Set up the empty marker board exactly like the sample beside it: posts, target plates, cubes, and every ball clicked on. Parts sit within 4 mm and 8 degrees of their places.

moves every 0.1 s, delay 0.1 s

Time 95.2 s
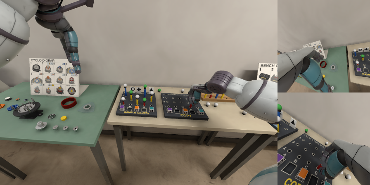C534 R598609394500600505511495599022t522537653i534580654m509579654e667569275 L440535353501600500550499413119t522514652i530370654m506370654e379543269

R544483524500507500500t500500501i500498500m500499500
R547489526500507500500t500499500i500500501
R548492527500507500500t500503499i500499500m500498499
R548494527500507500500t500501500i500499500m500499500
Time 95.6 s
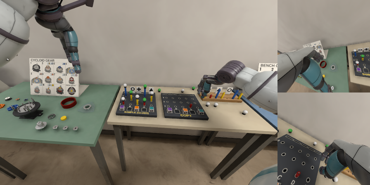C534 R618605405500600504521496598018t522539652i534579654m509577654e666569276 L440535353501600500550499413119t522514652i530370654m506370654e379543269

R549495527501508499500e499494507
R548500527501508499500t500503500i500498500m500498500e499492508
R545509525501507499500t500499500i500500501m500501500e499493507
R535517520501505500500
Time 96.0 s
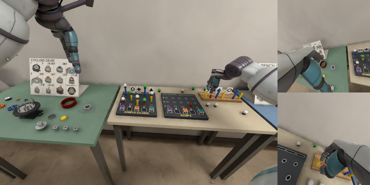C534 R636605415500600504531496595016t522541653i534577655m509576654e666566279 L440535354501600500550500413119t522514652i530370654m506370654e379543269

R519522510
R506519503501501499500i500499499
R501510500
hold
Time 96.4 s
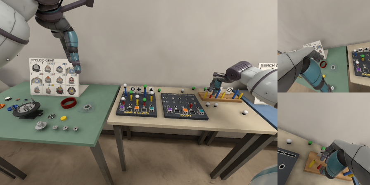C534 R642612418501600505533495594019t522538653i534577654m509578654e666566280 L440535353501600500550499413119t522514652i530370654m506370654e379543269

hold
hold
R500510500
R500518500i500499500m500499500
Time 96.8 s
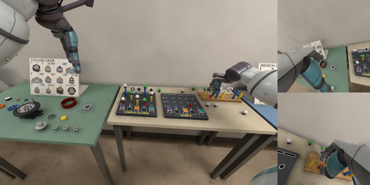C534 R641615418501600505533495594019t522538653i534577654m509578654e666567279 L440535354501600500550499413119t522514652i530370654m506370654e379543269

R500520500t500503500i500496500m500496500
R500517501
R500510500t500503500i500496500m500496500
Rt500503500i500496500m500496500
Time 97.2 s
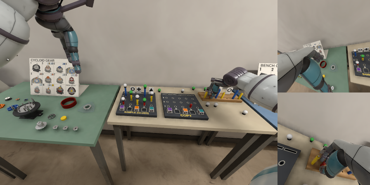C534 R641621418501600505533495594011t522541653i534573654m509573654e665567279 L440535353501600500550499413119t522514652i530370654m506370654e379543269

Ri500496500m500496500
Rt500503500i500496500m500496500
Rt500503500i500496500m500496500
R500498500t500503500i500495500m500495500
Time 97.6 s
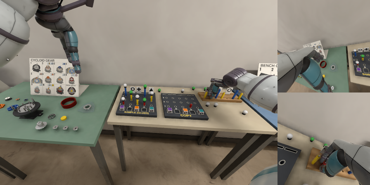C534 R641621418501600505533495594005t522544653i534568655m509569655e666567279 L440535354501600500550499413119t522514652i530370654m506370654e379543269

R500490500t499500500i499500500m500500499
R499480500t500504499i499499499m500499499
R492469498500498500500t501509497i499498498m500497498e501494501
R483463495500494500500t501510497i499496498
